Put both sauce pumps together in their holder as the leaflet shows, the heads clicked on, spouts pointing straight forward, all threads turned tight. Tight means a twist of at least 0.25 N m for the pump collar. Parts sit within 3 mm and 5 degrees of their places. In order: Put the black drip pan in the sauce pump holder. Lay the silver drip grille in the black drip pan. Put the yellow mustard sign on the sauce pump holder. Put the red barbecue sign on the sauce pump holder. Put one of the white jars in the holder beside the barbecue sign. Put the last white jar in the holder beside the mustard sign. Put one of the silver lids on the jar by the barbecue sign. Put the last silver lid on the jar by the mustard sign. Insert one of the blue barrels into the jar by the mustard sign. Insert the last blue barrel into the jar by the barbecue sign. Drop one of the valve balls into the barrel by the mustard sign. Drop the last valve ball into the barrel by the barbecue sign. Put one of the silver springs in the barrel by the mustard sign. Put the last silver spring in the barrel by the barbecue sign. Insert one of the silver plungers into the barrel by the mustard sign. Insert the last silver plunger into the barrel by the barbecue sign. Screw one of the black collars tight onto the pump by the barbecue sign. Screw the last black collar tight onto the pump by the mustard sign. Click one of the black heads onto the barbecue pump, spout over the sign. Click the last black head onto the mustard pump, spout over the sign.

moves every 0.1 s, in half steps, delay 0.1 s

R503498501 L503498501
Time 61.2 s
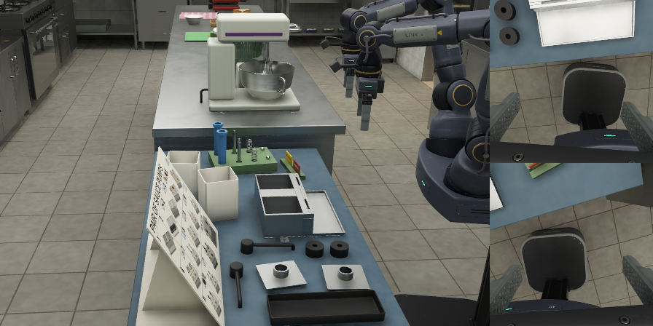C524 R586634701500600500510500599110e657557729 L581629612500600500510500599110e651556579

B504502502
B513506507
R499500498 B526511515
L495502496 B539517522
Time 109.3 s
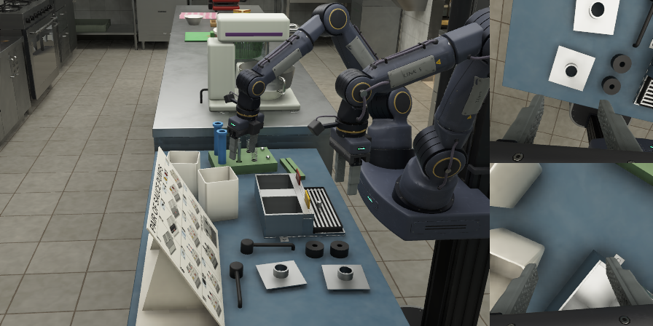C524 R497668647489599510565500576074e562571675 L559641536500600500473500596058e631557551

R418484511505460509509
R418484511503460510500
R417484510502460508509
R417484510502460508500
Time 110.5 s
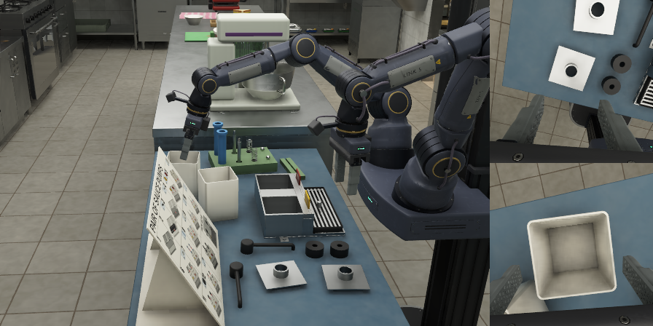C524 R455669651473596501504500600110e543594677 L559641536500600500473500596058e632557551

hold
hold
R501508502500496500500
R498518504500490500500
R494530506
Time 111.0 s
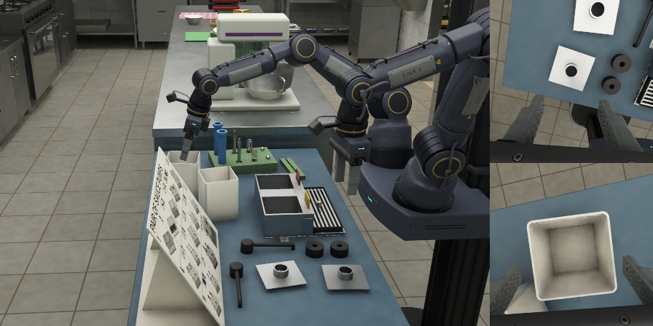C524 R455669651472596501503500600110e543594678 L559641536500600500473500596058e631557551

R493532504
R493532500
R493528500
R497518502
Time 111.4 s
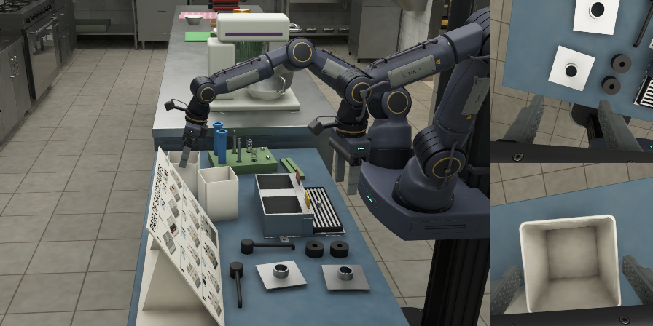C524 R454676651472596500500500600110e541598678 L559641536500600500473500596058e631557551

hold
hold
R503498501500500500476
hold
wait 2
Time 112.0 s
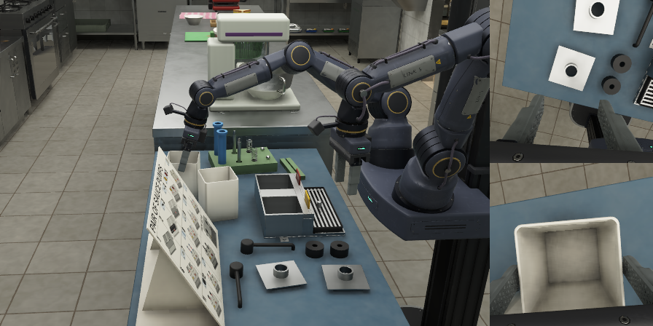C524 R453678652473596500500500600110e540600677 L559641536500600500473500596058e632557551

hold
hold
hold
hold
R510470501
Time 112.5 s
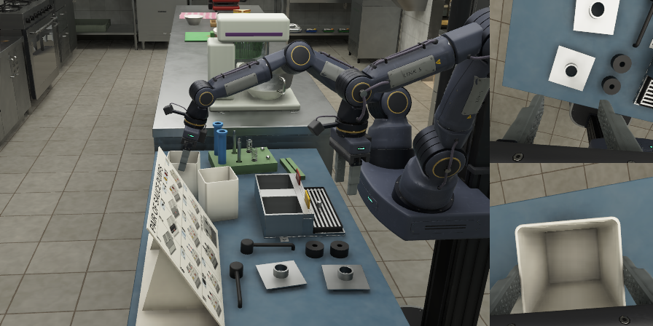C524 R453678652472596500500500600099e540600677 L559641536500600500473500596058e631557551

R525442504
R554424505
R582428509
R598428512
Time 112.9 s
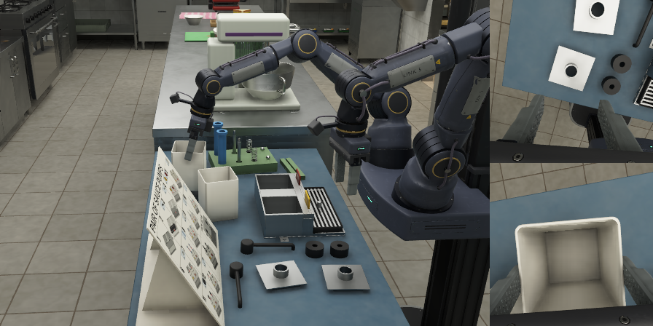C524 R460668652472596500500500600099e545591679 L559641536500600500473500596058e632557551

R600430512e575418539
R599432511
R600434508
R605436500500498500500
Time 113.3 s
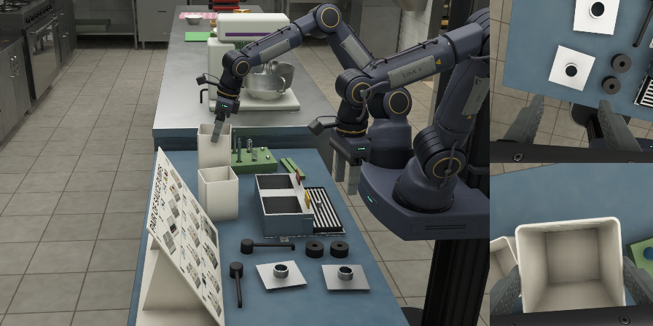C524 R480654654472596500500500600099e560573687 L559641536500600500473500596058e631557551

R605446493
R608460478500496500500
R610476465499494498500
R608492450501492497500
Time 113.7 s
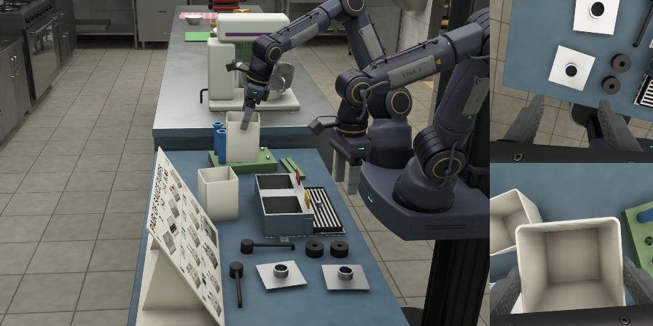C524 R502644651472596499497500600099e578562692 L559641536500600500473500596058e631557551

R600506445502490499500
R588528448500492500500
R572546457500494500500
R540554476499496498500
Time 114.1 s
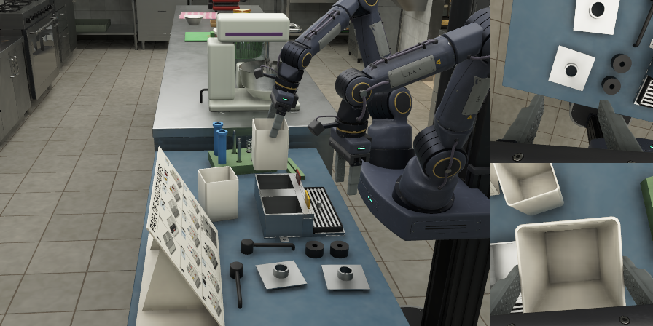C524 R522648641472596498492500600099e587558693 L559641536500600500473500596058e631557551

R515552491
R503532501
R502510503
hold
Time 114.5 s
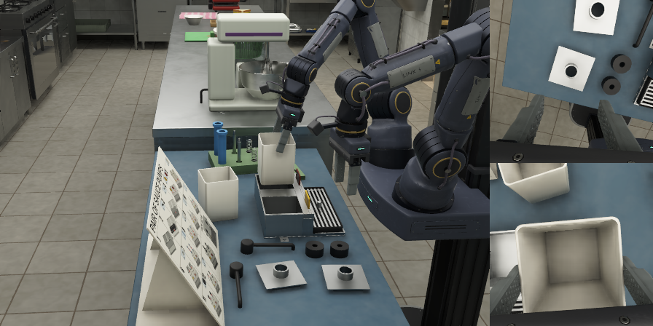C524 R525657638473596497490500600099e585558690 L559641536500600500473500596058e631557551

hold
R501506502
R500516500
R501518502
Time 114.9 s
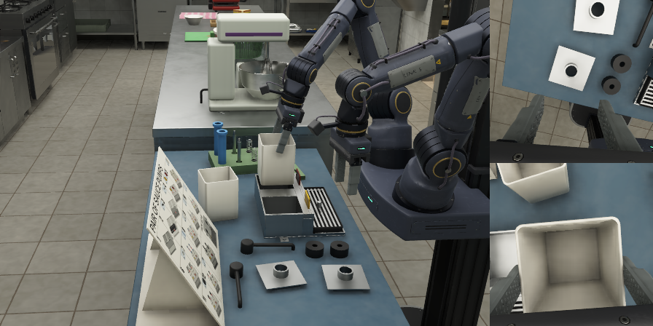C524 R525658639473596497490500600099e584558690 L559641536500600500473500596058e631557551

R501514502
hold
R503500501
R503498501
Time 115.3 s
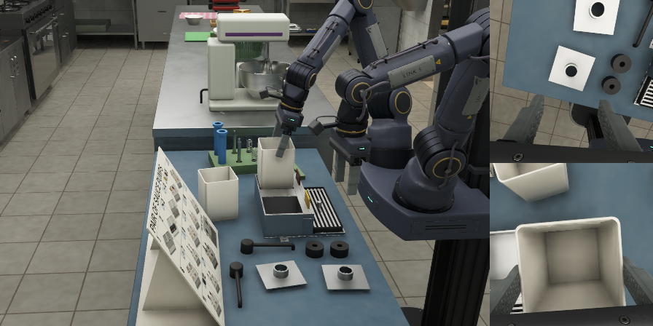C524 R525660638473596497491500600099e583559688 L559641536500600500473500596058e631557551

hold
R503502501
R503524501
R501548502
R501564502
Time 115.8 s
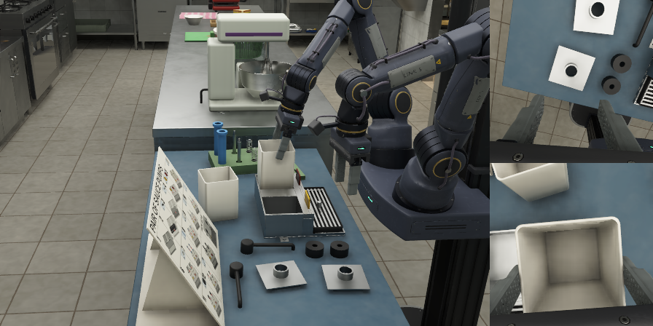C524 R525664638473596497490500600099e582559688 L559641536500600500473500596058e631557551

R501564502
R503550501
R503534501
R504514502
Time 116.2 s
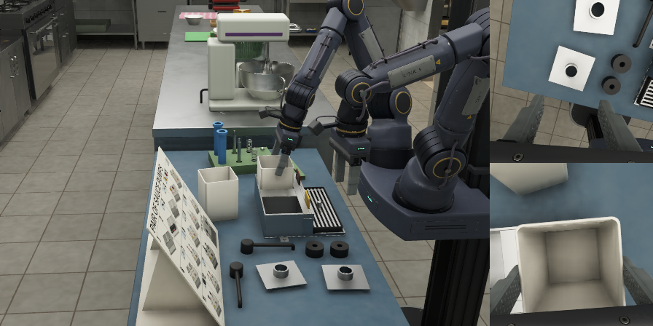C524 R524676638473596497490500600099e575562682 L559641536500600500473500596058e631557551

R504504502
hold
hold
R501500502500500500511
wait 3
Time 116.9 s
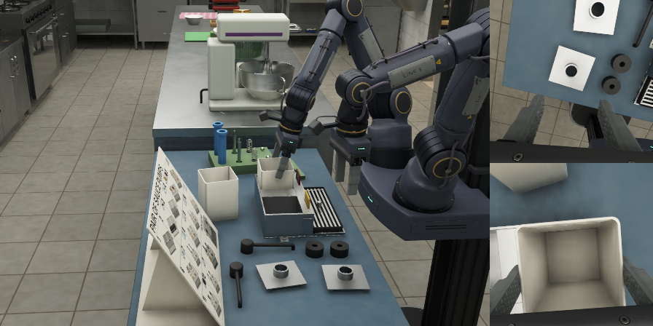C524 R525677638473596497490500600099e574563680 L559641536500600500473500596058e631557551

hold
R503498501
R503498501
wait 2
R501474502
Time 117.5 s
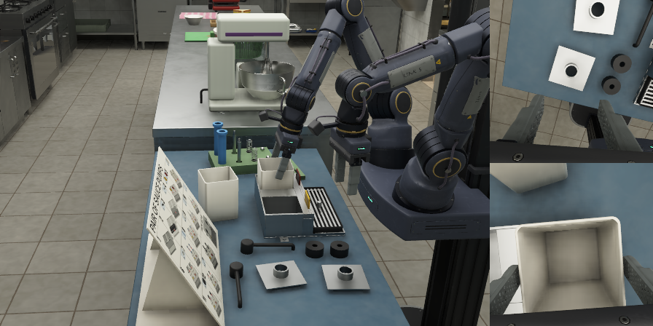C524 R525678638473596497490500600110e574563680 L559641536500600500473500596058e631557551

R498446501
R484430493499498498500
R465436484500496493500
R435456473502492487500
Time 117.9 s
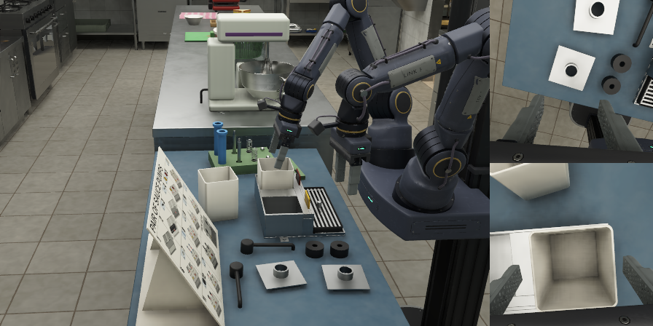C524 R522667637474596497490500599110e578561684 L559641536500600500473500596058e631557551

R417482466502490485500e429542482
R407494460501490483500
R407496460501490483500
R408496462504488484500
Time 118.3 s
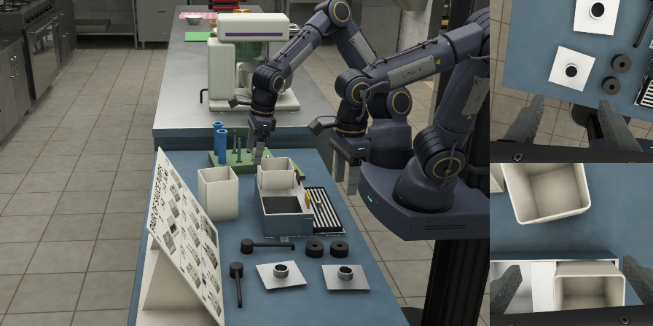C524 R505663630486599497483500599110e566568682 L558641536500600500473500596058e631557551

R408496462504488484500
R410504463503490486500
R421514468503492489500
R451530480
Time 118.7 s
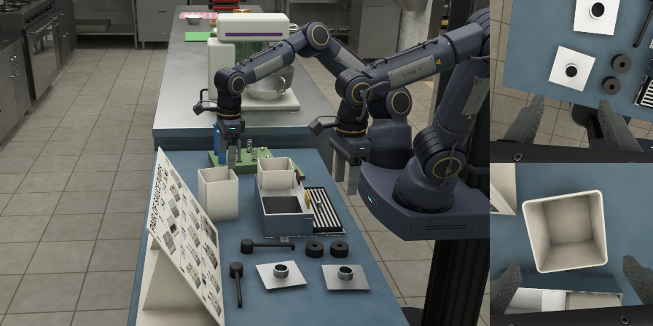C524 R486664622498600499475500597110e550584671 L559641536500600500473500596058e631557551

R482538492501498497500
R497524502
R499510503
hold
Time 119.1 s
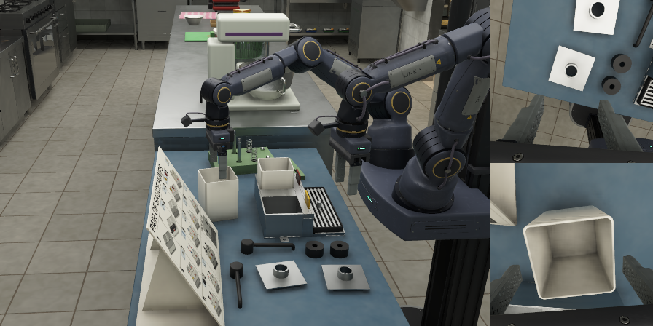C524 R482670620501600500474500596110e544595665 L559641536500600500473500596058e632557551

hold
R502506503499496503500
R502518503498492501500
R502528503500494500500
R501532502
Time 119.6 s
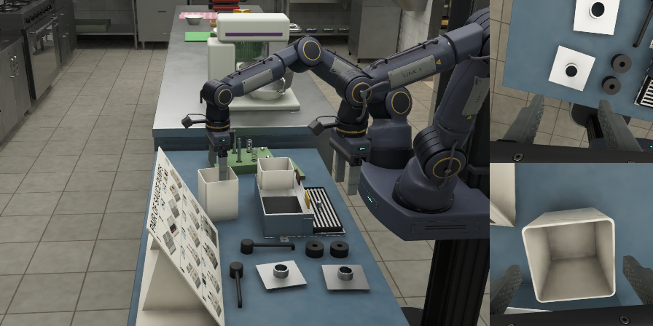C524 R482671621500600500471500596110e544595665 L559641536500600500473500596058e631557551

R503532501
R504530502
R502518503
R501504502
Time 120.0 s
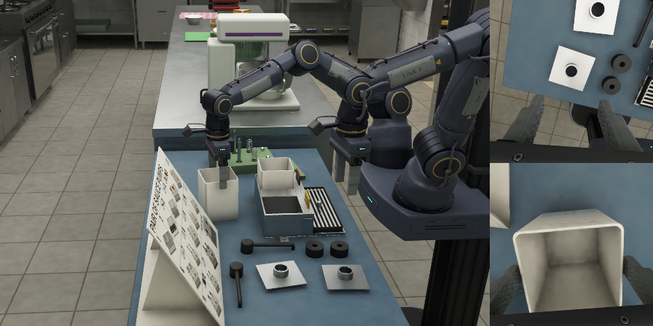C524 R482678621500600500470500595110e543597665 L559641536500600500473500596058e631557551

hold
R503498501500500500476
hold
hold
R501498502
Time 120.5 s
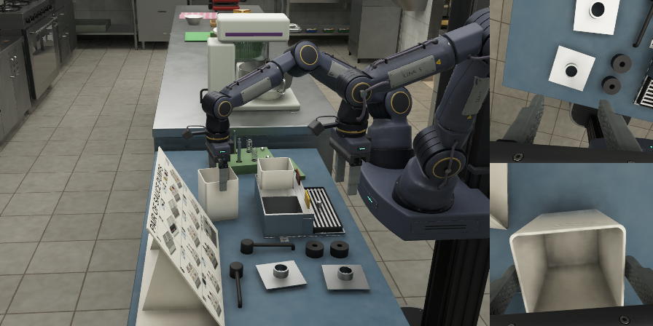C524 R482679621500600500470500595104e543598665 L559641536500600500473500596058e631557551

hold
hold
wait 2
R501470502
R501442502
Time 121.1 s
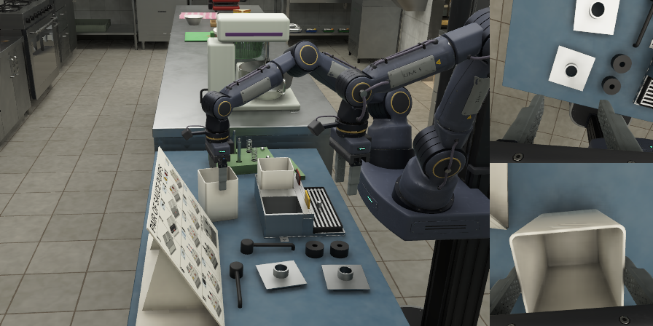C524 R482679621500600500470500595099e543598665 L559641536500600500473500596058e631557551

R503416501
R504408502
R505402501
R511400496
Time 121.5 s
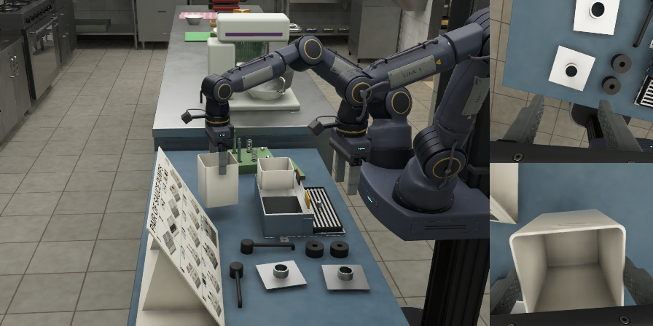C524 R482665621500600500470500595099e545593665 L559641536500600500473500596058e632557551

R529406490498502501500
R547416481498506501500
R569436475500510500500e536452509
R587456467502512499500
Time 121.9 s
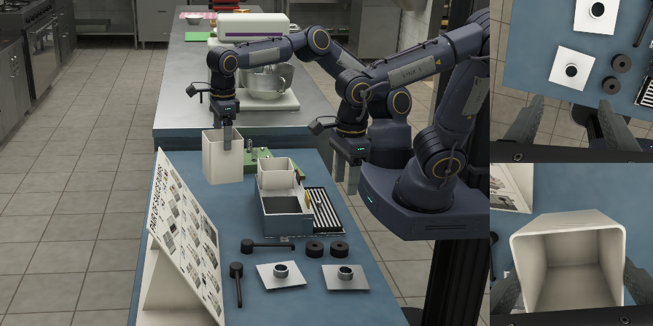C524 R487646618499600500472500596099e551585665 L559641536500600500473500596058e631557551

R595478464500512500500
R601490459500512500500
R600496461500512500500
R599502460499512498500
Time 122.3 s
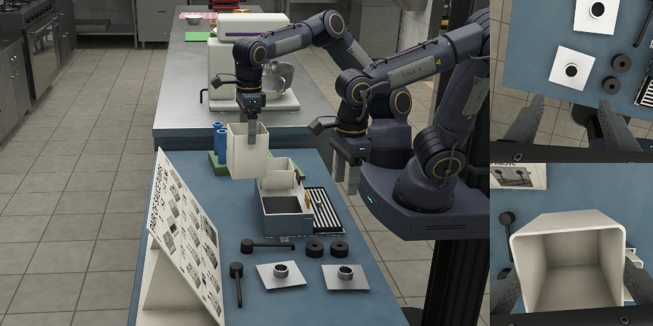C524 R505640611499600500480500598099e560574667 L559641536500600500473500596058e631557551

R592514464499512498500
R584530469499512498500
R556550481
R530564492500504500500
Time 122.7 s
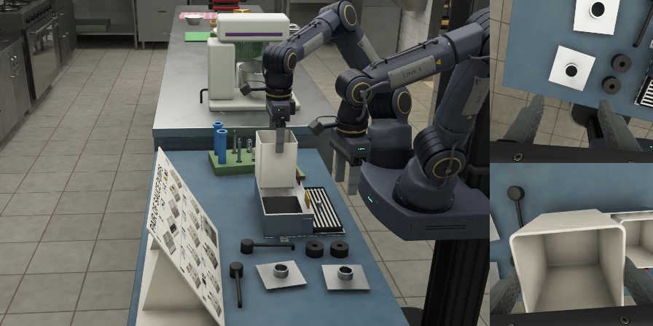C524 R524643603500600500489500599099e568568666 L559641536500600500473500596058e631557551

R511564498
R503552501
R502528503
R502508503
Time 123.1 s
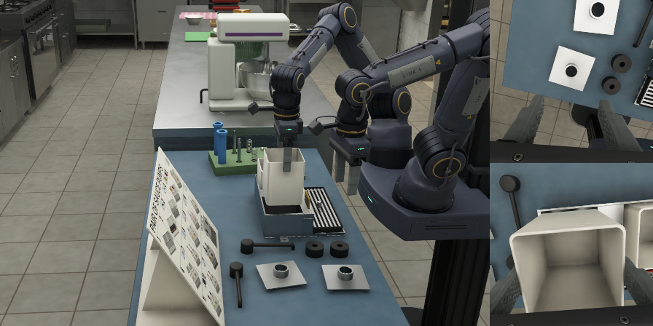C524 R528656601500600500491500600099e567570663 L559641536500600500473500596058e631557551

hold
hold
R501506502
R504516502
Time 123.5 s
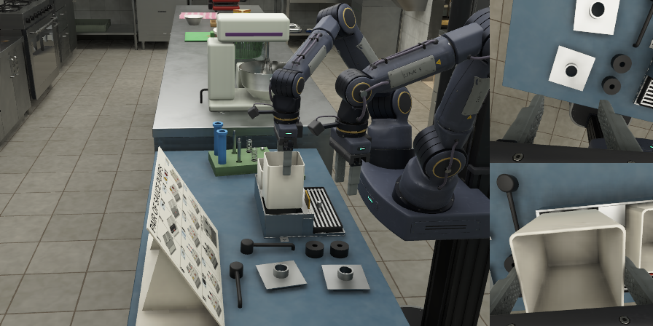C524 R528658601500600500491500600099e566570663 L559641536500600500473500596058e631557551

R502518503
R502514503
hold
hold
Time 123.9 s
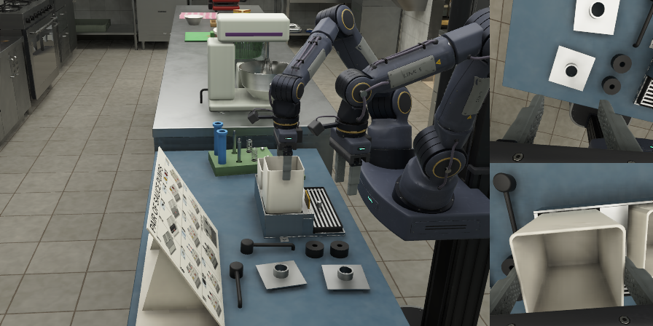C524 R528661601500600500491500600099e565571663 L559641536500600500473500596058e631557551

hold
R503522501
R501548502
R502566503e475524489
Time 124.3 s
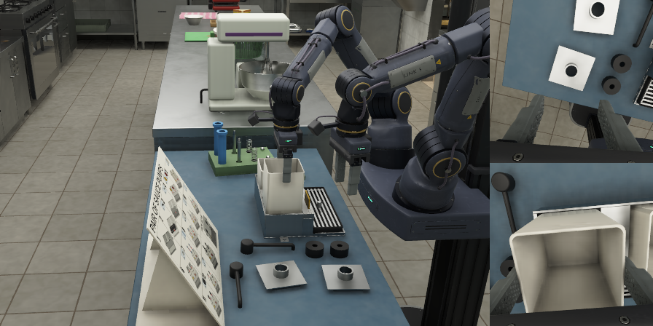C524 R528664601500600500491500600099e565571662 L559641536500600500473500596058e631557551

R502566503
R502554503
R503534501
R503516501
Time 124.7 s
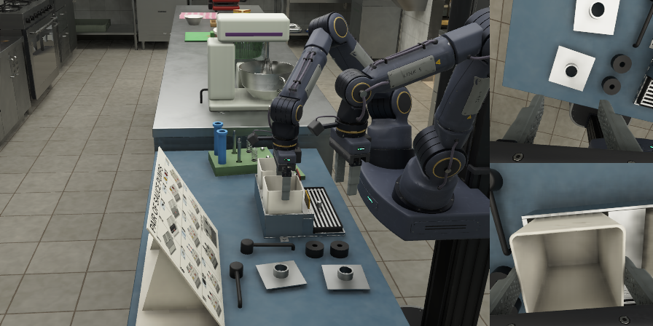C524 R528677601500600500491500600099e561576659 L559641536500600500473500596058e631557551

hold
hold
R502500503500500500511
hold
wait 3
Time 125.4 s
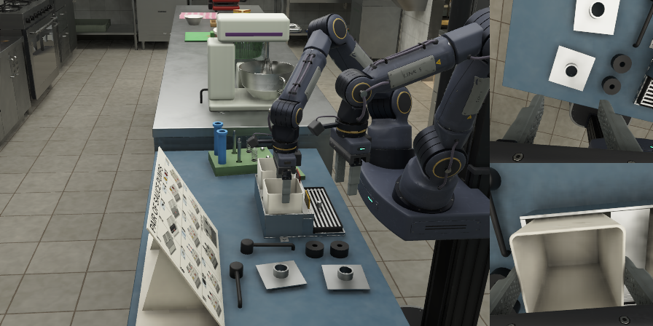C524 R528678601500600500491500600103e560577659 L559641536500600500473500596058e631557551

hold
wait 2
R501470502 L505522504
R499440503 L508552505500498500503
R502418511 L510578506500496500500
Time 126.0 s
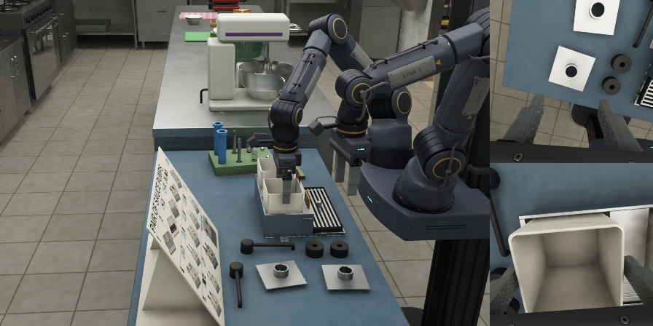C524 R528675601500600500491500600110e562575660 L559644536500600500473500596058e630557551

R505416525 L513592506498496501500
R508426553500502500500 L514602508498496501500
R514446582500504500500 L513602506500494500500
R515466603500506500500 L513600506500494500500
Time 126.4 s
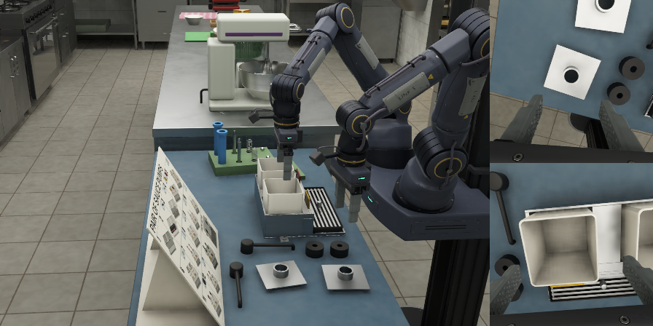C524 R529660606500600500491500600110e566569667 L561662537500600500471500596061e623557551

R516476609 L513598506
R516480614500506500500 L513598506498496501500
R517480611 L510588506498496501500
R517480615502506499500 L509574504500496500500
